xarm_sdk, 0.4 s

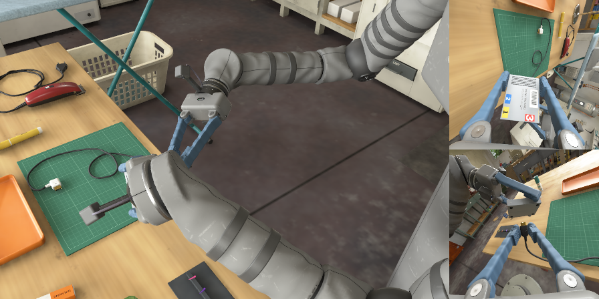R 517 -160 112, 39 87 -31, 80 -48 -36, 17. L 595 -86 107, 34 -64 -69, 23 -66 72, 69. Camera 446 449 676, -2 -75 -66, -100 2 2
right.set_servo_cartesian([516.9, -159.6, 111.8, -131.2, -61.6, 13.6])
right.set_gripper_position(119)
left.set_servo_cartesian([595.0, -85.8, 107.2, 133.8, -4.4, 23.7])
left.set_gripper_position(470)

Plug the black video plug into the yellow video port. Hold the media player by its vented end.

right.set_servo_cartesian([488.9, -125.7, 121.7, -107.5, -59.3, -18.5])
right.set_gripper_position(0)
left.set_servo_cartesian([580.9, -82.4, 121.5, 127.6, 14.1, 27.4])
left.set_gripper_position(405)
